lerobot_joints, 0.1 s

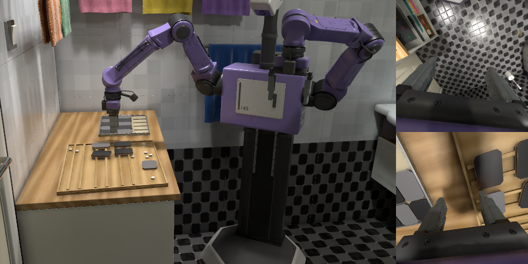R joints 149 9 -50 107 39 -57 10, 353 -552 73, -1 0 -100, 87 50 -1, 62. L joints 152 28 49 84 0 -116 77, 485 172 318, 0 0 -100, 0 100 0, 94. Torso joints 653. Base. Camera 1651 367 597, -87 -36 -33, -39 92 3
{"right_j1.pos": 149.3, "right_j2.pos": 8.6, "right_j3.pos": -50.4, "right_j4.pos": 107.4, "right_j5.pos": 39.2, "right_j6.pos": -57.0, "right_j7.pos": 10.3, "right_grip.pos": 66, "left_j1.pos": 152.2, "left_j2.pos": 27.6, "left_j3.pos": 48.6, "left_j4.pos": 83.8, "left_j5.pos": 0.3, "left_j6.pos": -116.4, "left_j7.pos": 76.6, "left_grip.pos": 100, "t1.pos": 652.5, "forward.pos": 0.0, "left.pos": 0.0, "turn_left.pos": 0.0}

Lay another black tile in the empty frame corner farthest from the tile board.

{"right_j1.pos": 142.3, "right_j2.pos": 6.6, "right_j3.pos": -44.2, "right_j4.pos": 97.8, "right_j5.pos": 43.9, "right_j6.pos": -61.9, "right_j7.pos": 21.3, "right_grip.pos": 66, "left_j1.pos": 152.2, "left_j2.pos": 27.6, "left_j3.pos": 48.6, "left_j4.pos": 83.7, "left_j5.pos": 0.3, "left_j6.pos": -116.4, "left_j7.pos": 76.6, "left_grip.pos": 100, "t1.pos": 652.6, "forward.pos": 0.1, "left.pos": 0.0, "turn_left.pos": 0.0}
